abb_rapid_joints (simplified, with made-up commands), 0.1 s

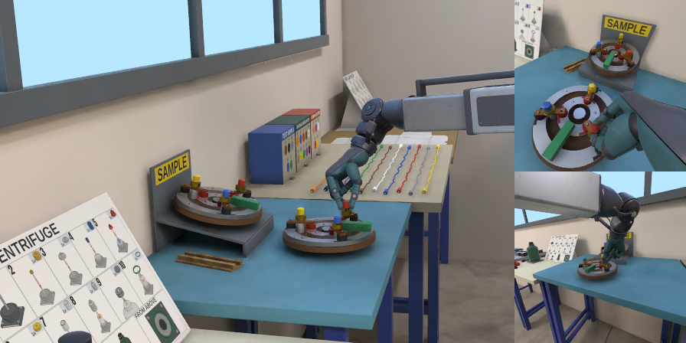R joints 34 83 152 34 -77 -32, 633 -249 934, -22 44 -87, 98 5 -22, 1, tips 15 37 122, 23 61 123, 6 46 120, -8 29 64, -17 31 57. Torso joints 700. Base. Camera 368 1379 1369, 28 -94 -21, -96 -27 -4
MoveAbsJ [34.4,83.2,152.0,34.0,-77.0,-31.8], v10, fine, tool0;
g_MoveTo 1.4;
Set_thumb [14.8,37.1,122.1];
Set_index [23.4,60.7,122.5];
Set_middle [5.6,46.2,119.8];
Set_ring [-7.6,29.0,64.1];
Set_little [-16.9,31.0,56.6];
Set_torso [700.5];
Set_base [0.0,0.0,0.0];

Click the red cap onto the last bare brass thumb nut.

MoveAbsJ [34.4,83.2,151.9,34.1,-76.9,-31.8], v10, fine, tool0;
g_MoveTo 1.2;
Set_thumb [14.8,36.1,122.1];
Set_index [23.4,61.7,122.5];
Set_middle [5.6,47.2,119.8];
Set_ring [-8.7,29.0,64.1];
Set_little [-16.9,31.0,57.6];
